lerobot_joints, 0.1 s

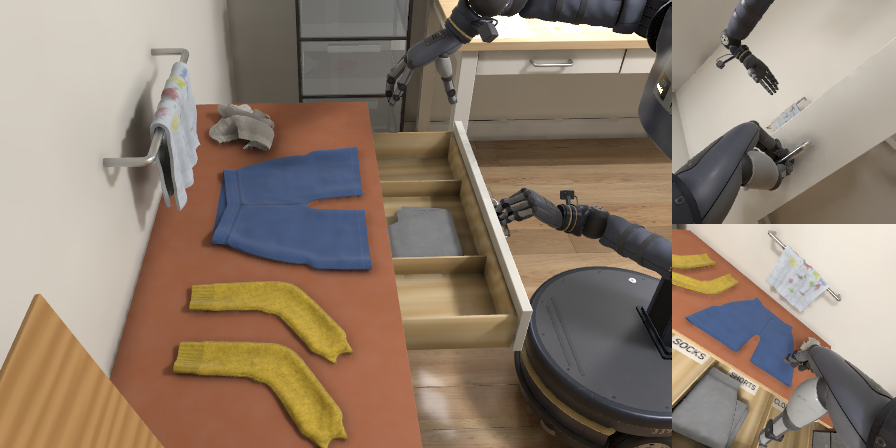R joints 91 16 -72 88 -124 94 -115, 609 -9 950, 0 0 -100, 100 0 0, 96, tips 15 -12 123, 21 106 124, 4 106 125, -13 107 122, -28 104 102. L joints -8 11 -57 96 -108 -61 104, 420 -3 659, 90 1 -43, -43 2 -90, 0, tips 16 -45 123, 21 -53 126, 5 -48 122, -13 -47 122, -27 -57 109. Torso joints 535. Base. Camera 807 1108 1550, -2 -77 -63, -100 3 0
{"right_j1.pos": 91.4, "right_j2.pos": 16.0, "right_j3.pos": -72.4, "right_j4.pos": 87.6, "right_j5.pos": -124.3, "right_j6.pos": 94.0, "right_j7.pos": -115.0, "right_grip.pos": 100, "right_thumb_x.pos": 14.9, "right_thumb_y.pos": -12.0, "right_thumb_z.pos": 123.1, "right_index_x.pos": 21.1, "right_index_y.pos": 105.6, "right_index_z.pos": 124.2, "right_middle_x.pos": 3.9, "right_middle_y.pos": 106.3, "right_middle_z.pos": 125.3, "right_ring_x.pos": -12.6, "right_ring_y.pos": 106.7, "right_ring_z.pos": 121.6, "right_little_x.pos": -28.2, "right_little_y.pos": 104.4, "right_little_z.pos": 102.2, "left_j1.pos": -7.5, "left_j2.pos": 11.1, "left_j3.pos": -57.5, "left_j4.pos": 95.9, "left_j5.pos": -108.3, "left_j6.pos": -60.6, "left_j7.pos": 104.1, "left_grip.pos": 0, "left_thumb_x.pos": 15.8, "left_thumb_y.pos": -45.0, "left_thumb_z.pos": 122.6, "left_index_x.pos": 21.4, "left_index_y.pos": -52.9, "left_index_z.pos": 126.3, "left_middle_x.pos": 4.7, "left_middle_y.pos": -48.4, "left_middle_z.pos": 122.2, "left_ring_x.pos": -12.7, "left_ring_y.pos": -46.9, "left_ring_z.pos": 121.5, "left_little_x.pos": -27.5, "left_little_y.pos": -56.9, "left_little_z.pos": 109.2, "t1.pos": 535.5, "forward.pos": 0.0, "left.pos": 0.0, "turn_left.pos": 0.0}

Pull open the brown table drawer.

{"right_j1.pos": 91.5, "right_j2.pos": 15.9, "right_j3.pos": -72.4, "right_j4.pos": 87.9, "right_j5.pos": -124.3, "right_j6.pos": 94.3, "right_j7.pos": -114.7, "right_grip.pos": 100, "right_thumb_x.pos": 14.9, "right_thumb_y.pos": -12.0, "right_thumb_z.pos": 123.1, "right_index_x.pos": 21.1, "right_index_y.pos": 105.6, "right_index_z.pos": 124.2, "right_middle_x.pos": 3.9, "right_middle_y.pos": 106.3, "right_middle_z.pos": 125.3, "right_ring_x.pos": -12.6, "right_ring_y.pos": 106.7, "right_ring_z.pos": 121.6, "right_little_x.pos": -28.2, "right_little_y.pos": 104.3, "right_little_z.pos": 102.2, "left_j1.pos": -8.9, "left_j2.pos": 11.7, "left_j3.pos": -58.2, "left_j4.pos": 96.9, "left_j5.pos": -109.2, "left_j6.pos": -62.0, "left_j7.pos": 104.0, "left_grip.pos": 0, "left_thumb_x.pos": 21.0, "left_thumb_y.pos": -78.3, "left_thumb_z.pos": 101.8, "left_index_x.pos": 18.3, "left_index_y.pos": -26.9, "left_index_z.pos": 113.7, "left_middle_x.pos": 5.2, "left_middle_y.pos": -43.6, "left_middle_z.pos": 120.0, "left_ring_x.pos": -11.6, "left_ring_y.pos": -42.4, "left_ring_z.pos": 119.2, "left_little_x.pos": -26.8, "left_little_y.pos": -54.0, "left_little_z.pos": 108.3, "t1.pos": 535.5, "forward.pos": 0.2, "left.pos": 0.0, "turn_left.pos": 0.0}
